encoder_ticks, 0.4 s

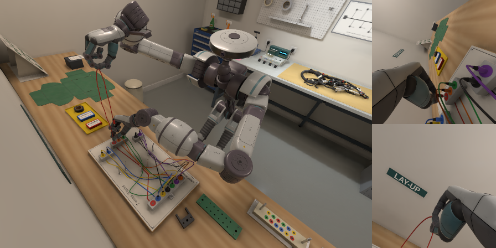R joints 142 52 -71 111 -119 85 -124, 766 -207 470, 42 -1 -91, 91 0 42, 0, tips 24 51 134, 28 65 136, 9 56 78. L joints 109 22 -78 103 53 -46 -13, 767 -212 94, 60 -14 -79, 1 99 -17, 0, tips 21 -48 153, 25 -69 155, 9 -55 79. Torso joints 353. Base. Camera 1007 428 777, -59 -45 -67, -67 73 11
3659,2643,1245,3310,688,3012,632,0,24,51,134,28,65,136,9,56,78,3293,2297,1157,3218,2646,1521,1905,0,21,-48,153,25,-69,155,9,-55,79,353,0,0,2048

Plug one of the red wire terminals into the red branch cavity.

3659,2643,1245,3310,689,3012,632,0,28,73,119,33,44,121,9,55,79,3290,2297,1156,3219,2641,1523,1905,0,23,-64,148,27,-53,149,9,-55,79,353,0,0,2048
